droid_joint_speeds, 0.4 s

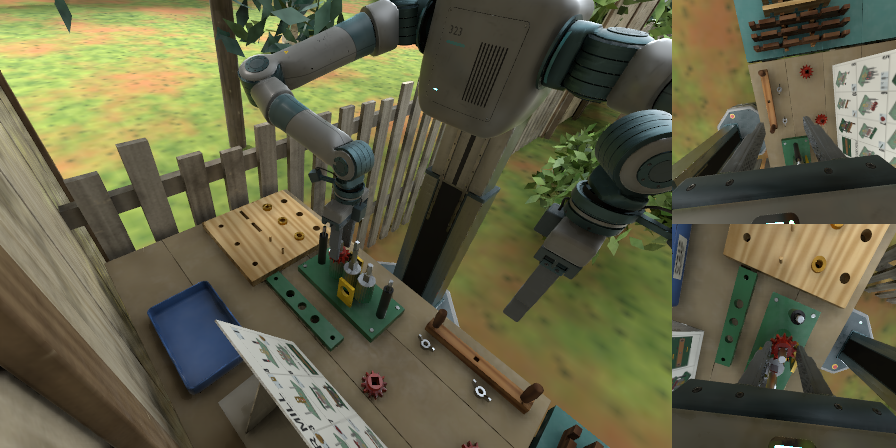R joints 71 19 -100 111 -113 82 -10, 469 -17 106, 0 0 -100, -97 -24 0, 45. L joints 87 72 -88 129 89 -90 -32, 448 369 295, 0 -1 -100, 100 0 0, 70. Torso joints 875. Base. Camera 896 358 683, -55 -52 -66, -73 67 9

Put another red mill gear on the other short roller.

[0.19, 0.10, 0.14, 0.22, 0.23, 0.15, 0.07, 0.65, -0.20, -0.01, -0.08, -0.34, -0.21, 0.20, -0.39, 0.57, 0.000, 0.000, 0.000, 0.000]
